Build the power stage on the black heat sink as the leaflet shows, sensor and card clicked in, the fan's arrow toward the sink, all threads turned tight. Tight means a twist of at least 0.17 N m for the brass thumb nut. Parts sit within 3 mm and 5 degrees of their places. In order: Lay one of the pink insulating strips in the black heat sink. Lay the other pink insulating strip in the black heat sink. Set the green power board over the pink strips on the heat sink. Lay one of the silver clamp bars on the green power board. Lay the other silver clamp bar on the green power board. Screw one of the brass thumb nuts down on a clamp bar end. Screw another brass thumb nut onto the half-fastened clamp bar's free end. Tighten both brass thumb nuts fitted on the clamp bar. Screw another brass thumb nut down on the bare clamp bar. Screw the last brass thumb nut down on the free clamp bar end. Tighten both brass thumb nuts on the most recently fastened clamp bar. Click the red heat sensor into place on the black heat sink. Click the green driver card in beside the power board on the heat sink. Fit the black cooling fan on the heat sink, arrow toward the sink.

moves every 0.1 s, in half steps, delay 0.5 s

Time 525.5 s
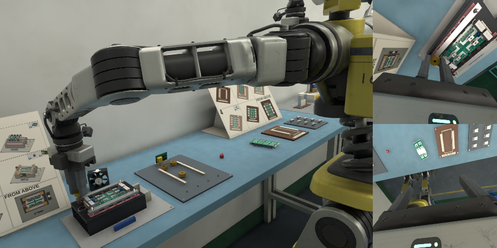C516 R601515519500600500575500566110e672468510 L426585415499600500579500439022e476507367

L500502500500620500500
L500502500500618500500
L500502500500618500500
L500502500498618500500e499498502
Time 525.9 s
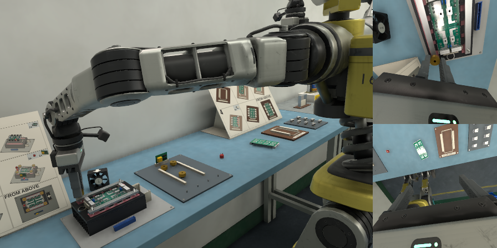C516 R601515519500600500575500566110e672468510 L426585415499600500501500400022e476508367

L500502500498618500500
L500502500500618500500
L500502500500618500500
L500502500500618500500
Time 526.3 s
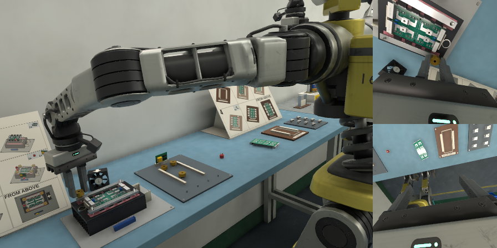C516 R601515519500600500575500566110e672468510 L426585415500600501422500437022e476508367

L500502500500618500500e500498500
L500502500500618500500
L498502500500618500500
L498502500500618500500
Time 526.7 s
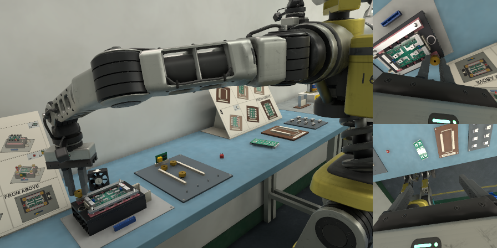C516 R601515519500600500575500566110e672468510 L426585415500600501402500522022e476509367

L498502500500618500500e497498505
L498502500500618502500
L499502502500610502500
L499502502500570500500
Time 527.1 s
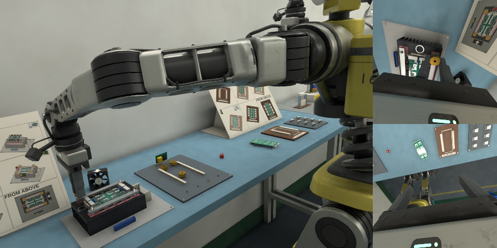C516 R601515519500600500575500566110e672468510 L426585415500600500446500584022e476509367

hold
L499502502500504500500
hold
L499502502500492500510
